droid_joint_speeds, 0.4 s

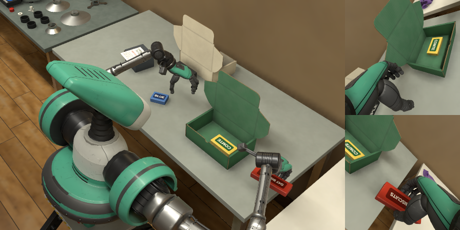R joints 47 78 -33 116 69 -64 25, 514 -321 923, 0 0 -100, 98 17 0, 44, tips 15 15 124, 21 74 125, 4 75 125, -13 75 121, -27 70 109. L joints 63 48 -37 95 71 -78 -7, 587 215 942, 0 0 -100, -78 62 0, 72, tips 15 -3 125, 21 -91 125, 4 -91 125, -13 -90 122, -28 -92 108. Torso joints 205. Base. Camera -351 -783 2066, 49 55 -68, 75 -66 1

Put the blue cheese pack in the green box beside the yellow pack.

[0.00, 0.00, 0.00, 0.00, 0.00, 0.00, 0.00, 0.69, 0.000, 0.000, 0.000, 0.000, 0.000, 0.000, 0.000, 0.000, 0.000, 0.000, 0.000, 0.000, 0.000, 0.000, 0.000, -0.17, 0.21, 0.22, -0.53, 0.61, -0.09, -1.30, 0.25, 0.000, 0.000, 0.000, 0.000, 0.000, 0.000, 0.000, 0.000, 0.000, 0.000, 0.000, 0.000, 0.000, 0.000, 0.000, 0.000, 0.000, 0.000, 0.000]
